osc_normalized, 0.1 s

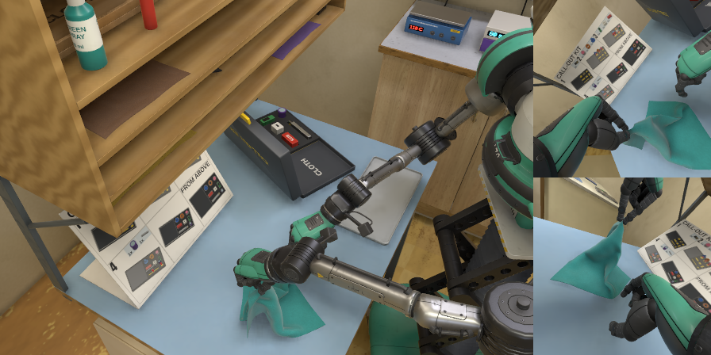R 499 95 866, 8 15 -99, 91 39 14, 32, tips 14 14 124, 15 79 126, 6 44 75, -10 40 66, -22 39 59. L 594 240 976, 7 8 -99, -76 65 0, 0, tips 14 -38 125, 16 -52 126, 6 -45 63, -10 -43 56, -22 -42 51. Base. Camera 536 775 1846, 6 -70 -71, -100 -8 0

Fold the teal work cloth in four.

[0.038, 0.041, 0.007, 0.029, 0.042, -0.152, 0.35, 0.007, 0.006, -0.001, 0.000, 0.000, 0.000, 0.000, 0.000, 0.000, 0.000, 0.000, 0.000, 0.000, 0.000, 0.000, 0.029, 0.068, -0.054, -0.030, 0.031, 0.065, 1.00, -0.001, 0.013, 0.006, -0.003, -0.012, 0.006, 0.000, 0.000, 0.000, 0.000, 0.000, 0.000, 0.000, 0.000, 0.000, 0.000, 0.000, 0.000]
